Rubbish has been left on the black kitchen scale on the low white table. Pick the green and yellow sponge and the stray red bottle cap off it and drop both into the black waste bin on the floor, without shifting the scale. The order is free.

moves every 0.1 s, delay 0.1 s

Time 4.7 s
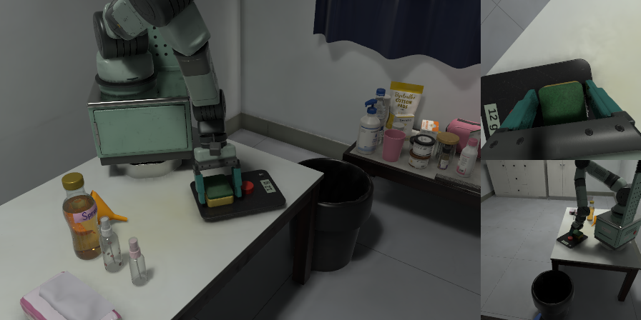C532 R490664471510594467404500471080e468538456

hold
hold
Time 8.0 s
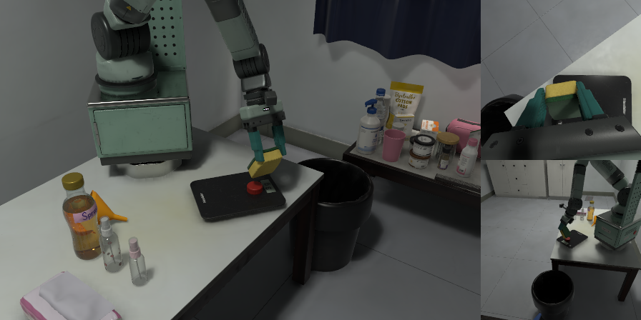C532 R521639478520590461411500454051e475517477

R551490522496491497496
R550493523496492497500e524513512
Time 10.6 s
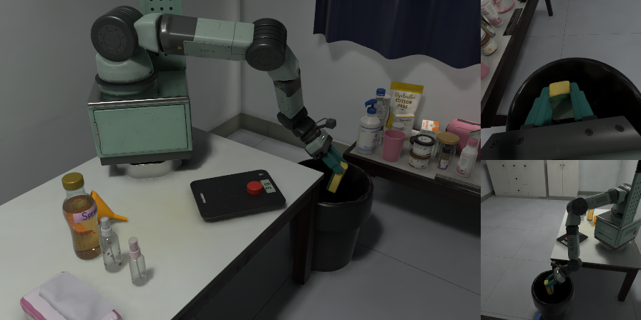C532 R583689545568567472462500408034e519583522

R500499500500500500540
R500499500500500500540
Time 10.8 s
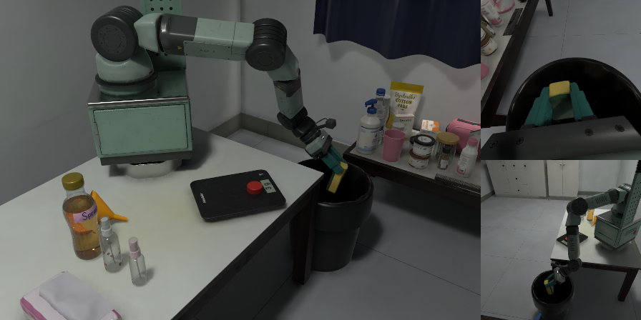C532 R583689545568567472462500408034e519583522

R500500500500500500540
R500500500500500500530
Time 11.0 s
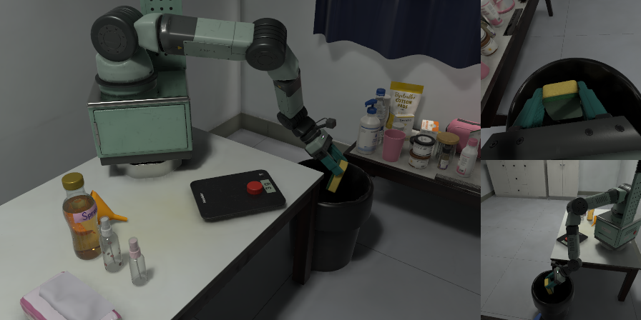C532 R583689545568567472462500408064e519583522

hold
hold
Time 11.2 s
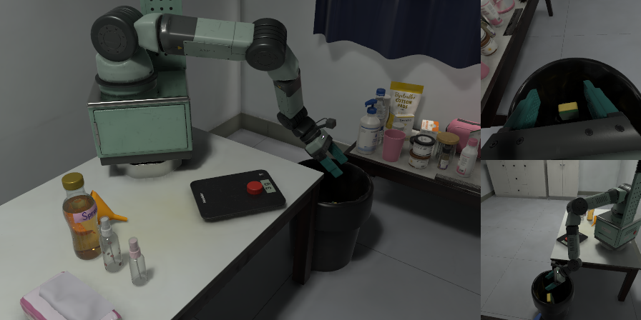C532 R583689545568567472462500408083e519583522

hold
hold
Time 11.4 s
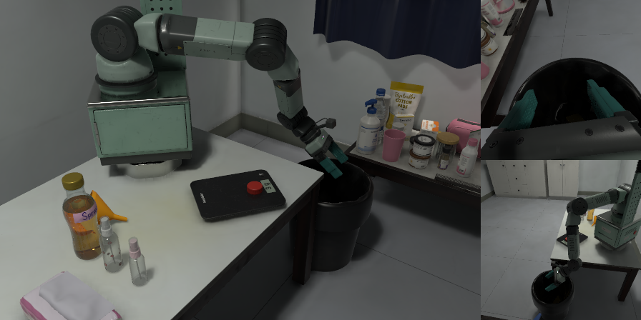C532 R583689545568567472462500408087e519583522

hold
hold
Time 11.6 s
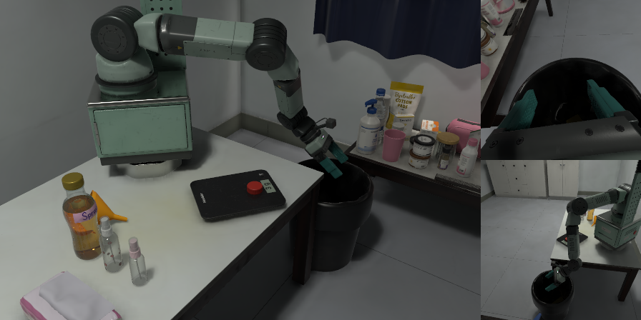C532 R583689545568567472462500408087e519583522

hold
hold
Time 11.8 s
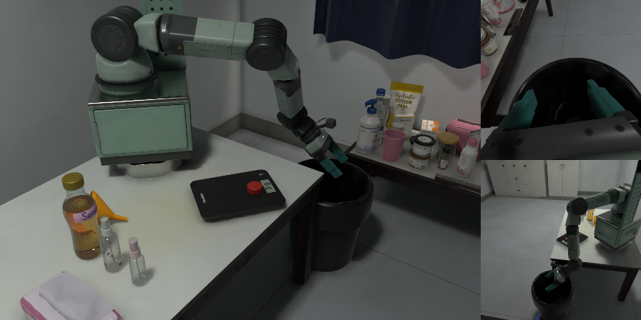C532 R583689545568567472462500408087e519583522

hold
hold
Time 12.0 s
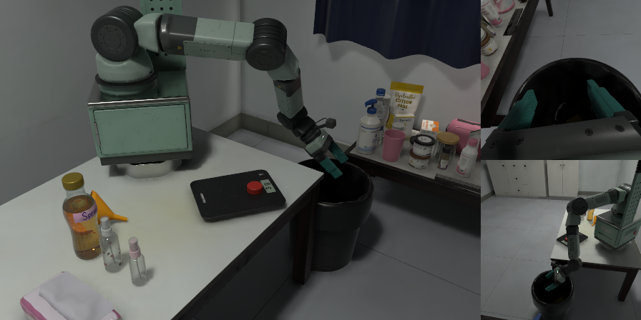C532 R583689545568567472462500408087e519583522

hold
R499491500500499501481
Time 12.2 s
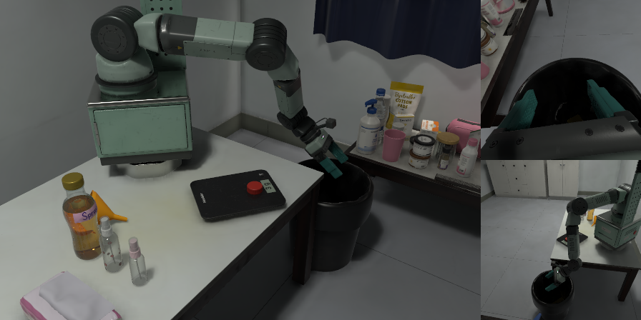C532 R583689545568567472462500408087e519583522

R499480499500497501500
R498468498501495501500
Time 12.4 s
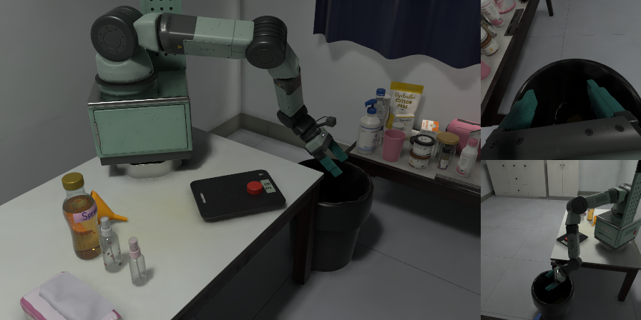C532 R583687545568568473463500407083e519581521

R494460496501493501500
R489455492500492501500
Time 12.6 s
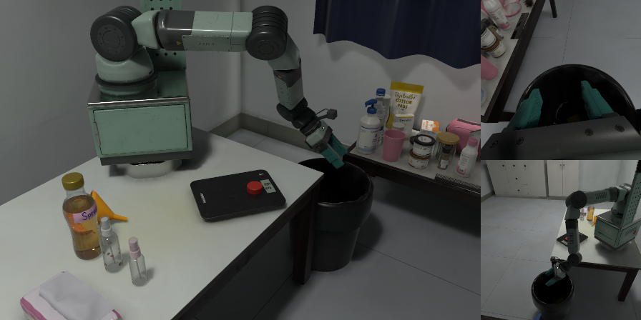C532 R582679544569568476467500406068e519575518

R484451487500491501500
R478454481500491501500e483447472
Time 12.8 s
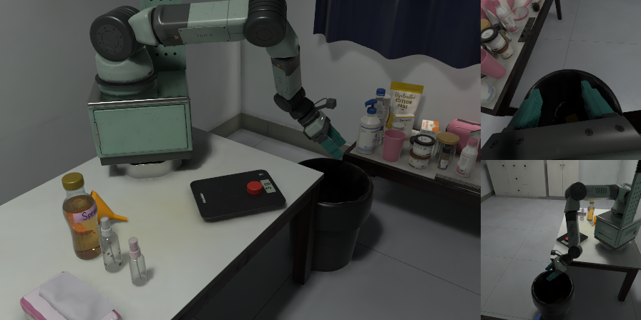C532 R579669542570569480473500404068e517565514

R474458477500490502500e478450471
R470464474500490502500e474455468
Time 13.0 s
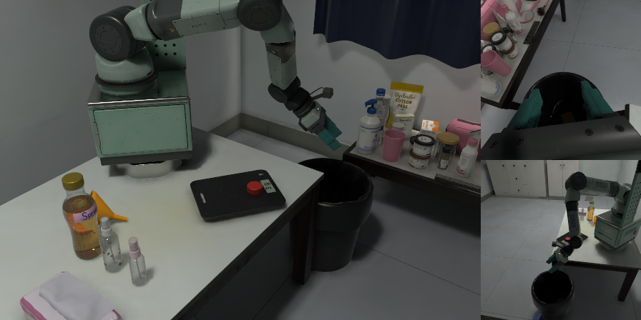C532 R574659538571569485480500402068e514553507

R466469471501491501500e471461466
R463475469501491501500e468466464
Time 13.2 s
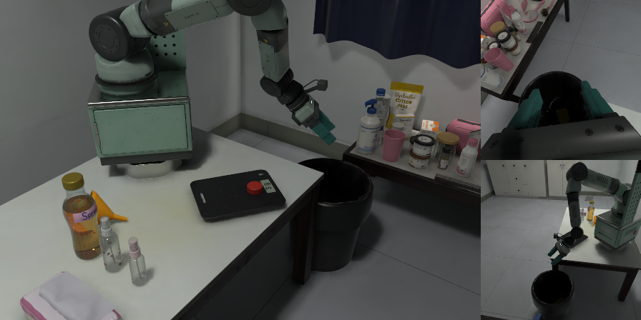C532 R568652532571570491487500401068e509543501

R462479468500491502500
R461484466500491502500
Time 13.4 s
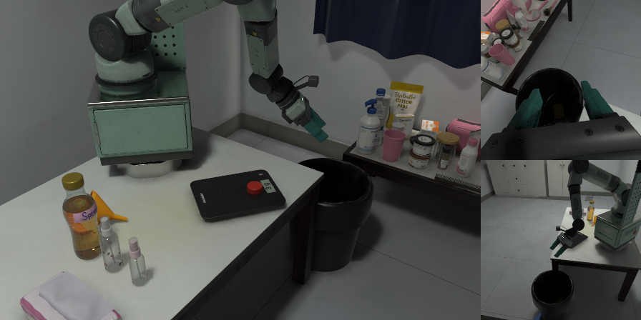C532 R560647525571571496494500400068e502536493

R460487464500491501500
R459491465500491501500
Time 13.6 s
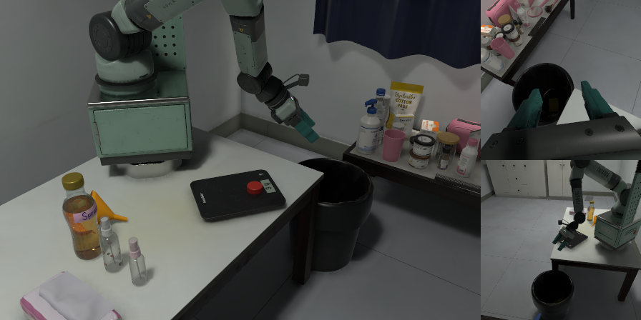C532 R551643518570571500501500400068e494530485

R458494464500491502500
R458498464500490502500e452493464
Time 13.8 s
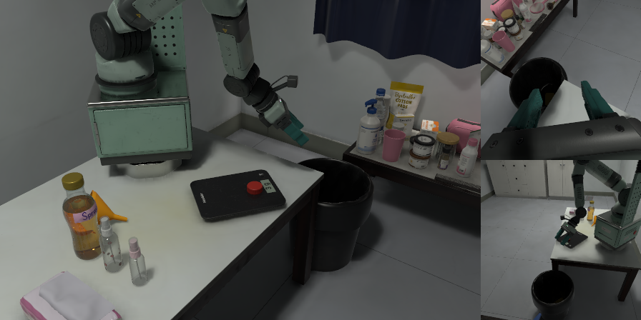C532 R542641510569572505507500400068e485527476

R459502464500490501500e450498465
R459508465500491501500e448506464
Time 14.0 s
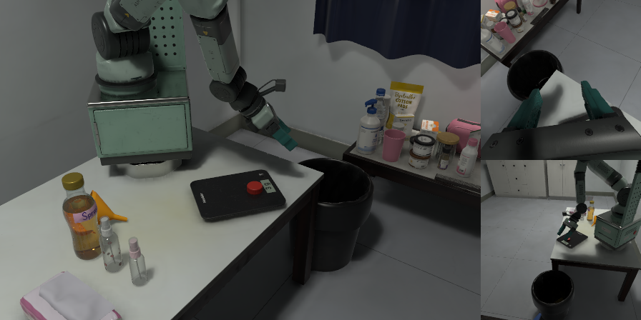C532 R533641502568573510515500401068e474526468

R460513466500491502500
R465518471500492501500
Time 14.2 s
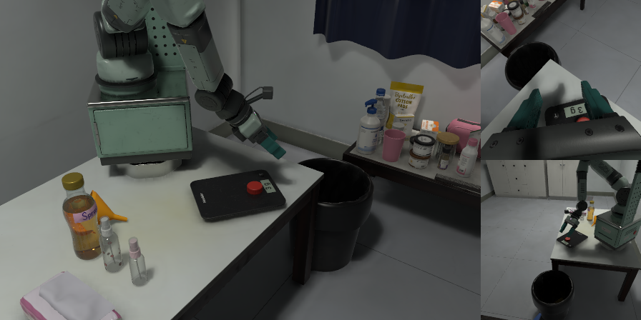C532 R524643495566573514521500402068e464527460

R474522478500493501500
R484523487500495501500
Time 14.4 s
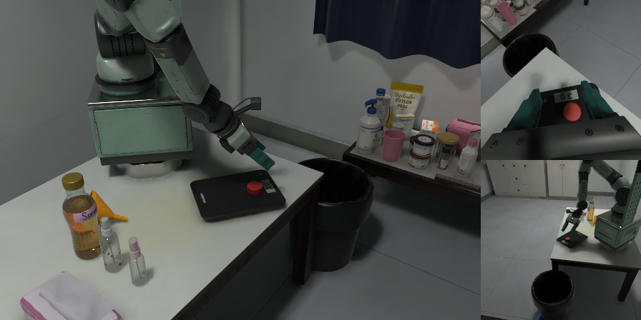C532 R517647489565574518527500404068e453531453

R492520492
R497511498
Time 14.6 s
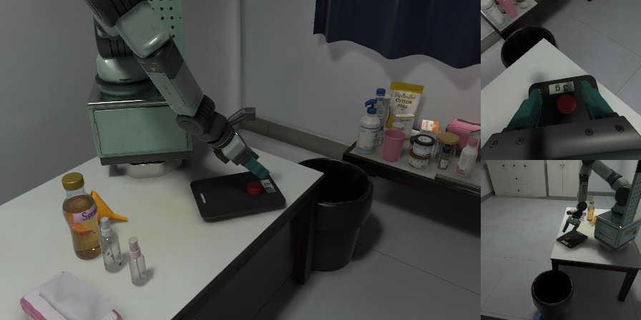C532 R514652487564574520530500405068e448536449

R500503499
hold
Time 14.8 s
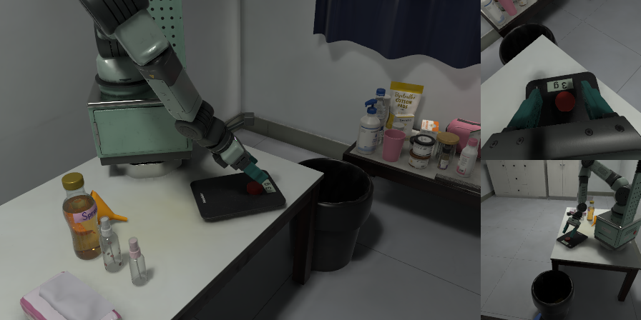C532 R514654486564574520530500405068e448539447

R500500500
R500501500
R500508500
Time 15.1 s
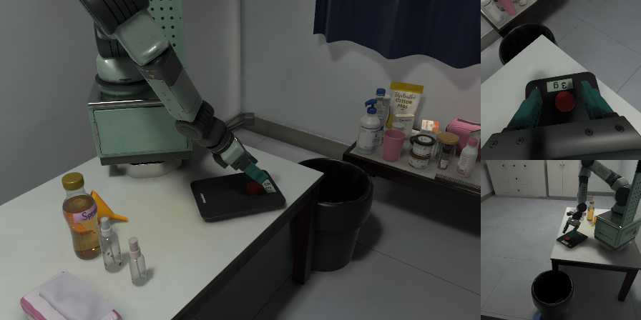C532 R514654486564574520530500405068e448539447

R500515499e507513496
R500519498
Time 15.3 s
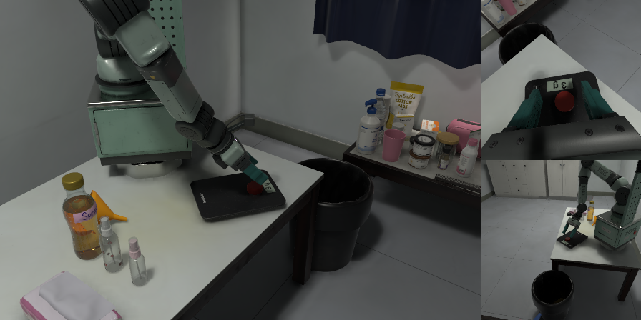C532 R514655486564574520530500405068e448540447

R500519498
R499515500
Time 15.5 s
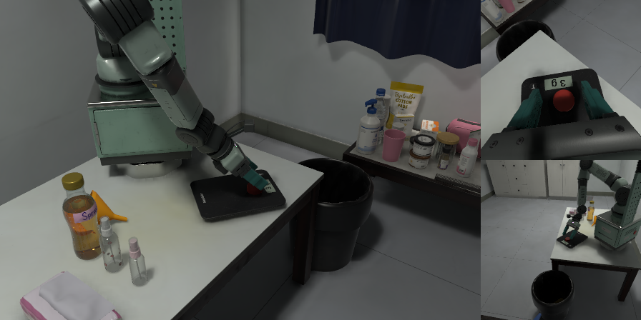C532 R514659486564574520530500405068e450544446

R499510500
hold
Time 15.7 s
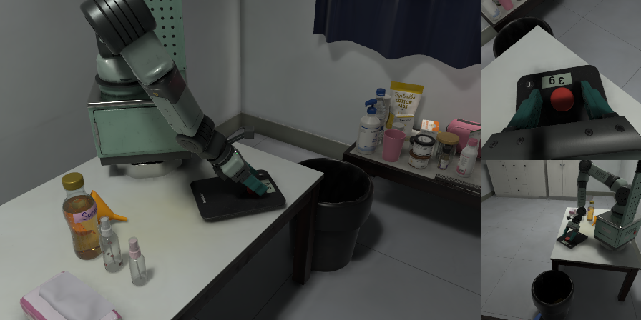C532 R514663485564574520530500405068e450547445

R500501500
hold
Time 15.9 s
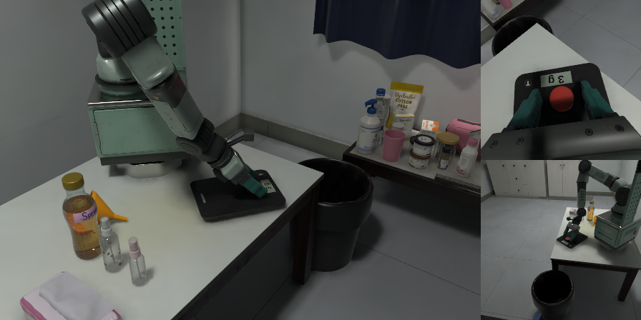C532 R514664485564574520530500405068e451549444

R500500500
R500500500500499500460
R500500500500499500460
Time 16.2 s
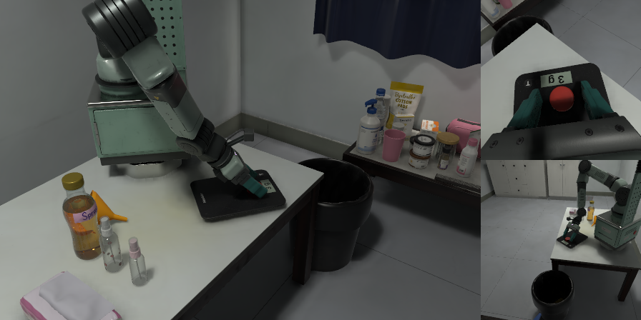C532 R514664485564574520530500405068e451549444

R500500500500500500460
R500500500500500500460
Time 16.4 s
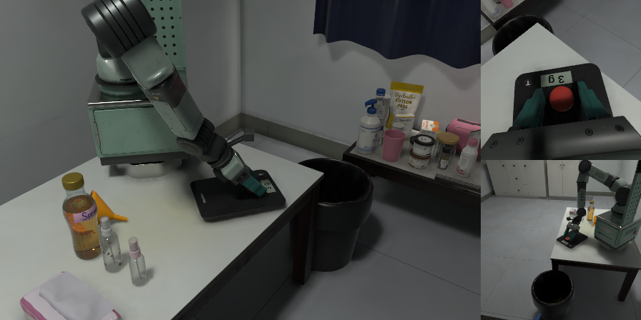C532 R514664485564574521531500405050e450549444

R500500500500500500490
R500500500500500500490
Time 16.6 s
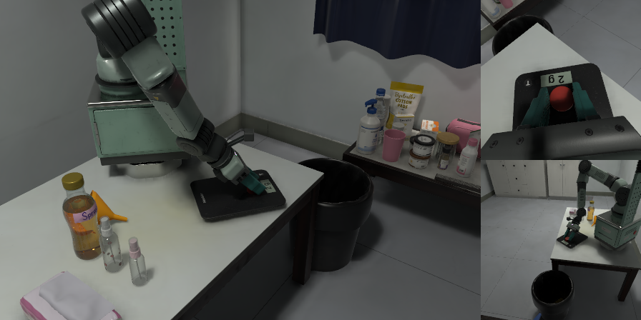C532 R514664485564574521531500405040e451549444

R500499500500500500490
R501495500
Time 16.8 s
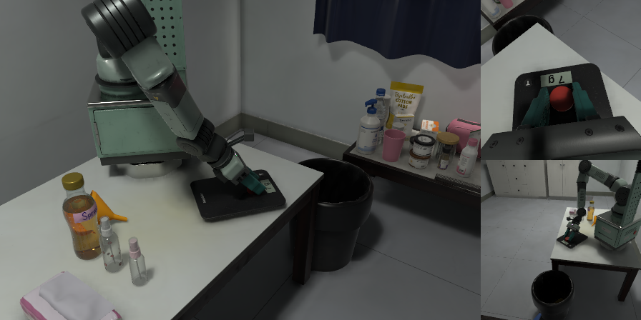C532 R514664485564574521531500405040e450549444

R502491500
R504485502
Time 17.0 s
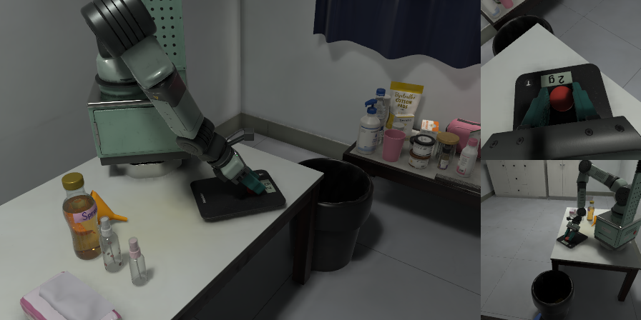C532 R514663485564574521531500405040e450548444

R508480503500501500500
R513478505500502500500
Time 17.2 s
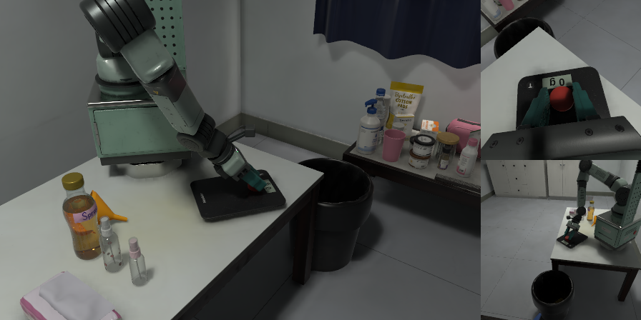C532 R515660486564574521531500405040e450545445

R518479508500502499500e516479514
R516486507500502499500
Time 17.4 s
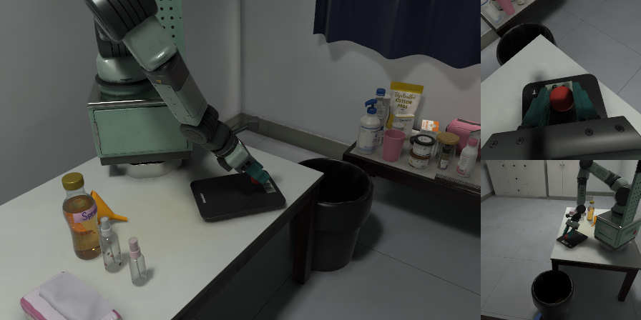C532 R518655487564574520529500404040e452540448

R513491506
R507495503
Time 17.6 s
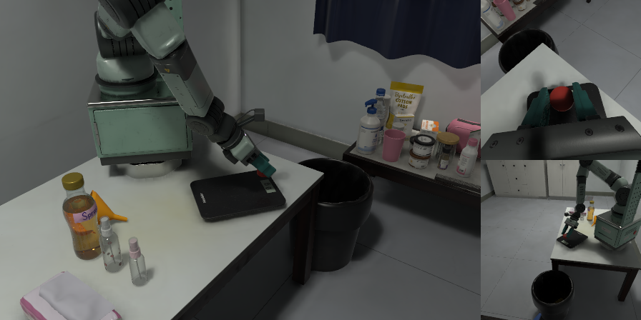C532 R521652488565574519528500404040e455537451

hold
hold
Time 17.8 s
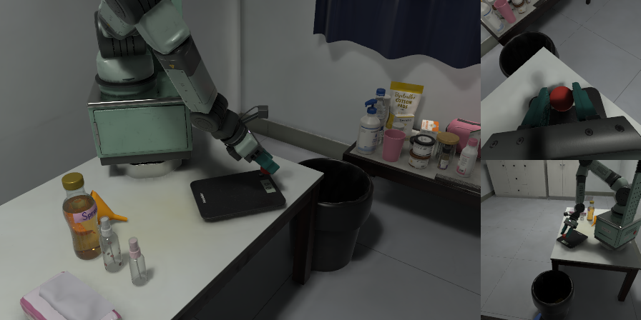C532 R523651489565574518528500404040e457536452

hold
R508497504500502500500
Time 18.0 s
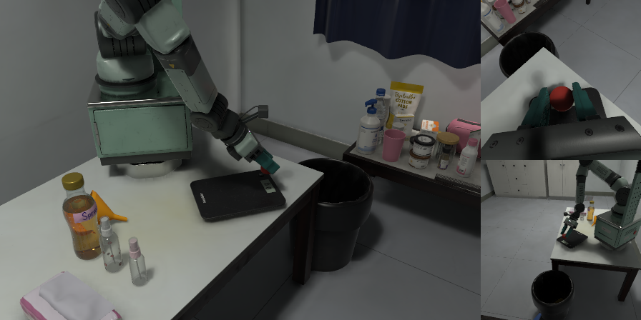C532 R523651489565574519528500404040e457536452

R517494508500503500500
R527491513500504500500
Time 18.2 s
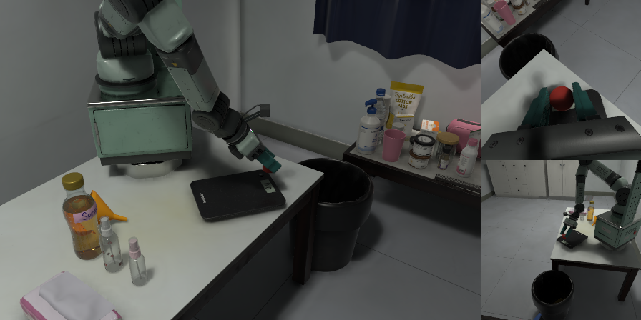C532 R525650490565574518526500403040e458535452

R535490518500504499500
R540492523500505498500e541494527
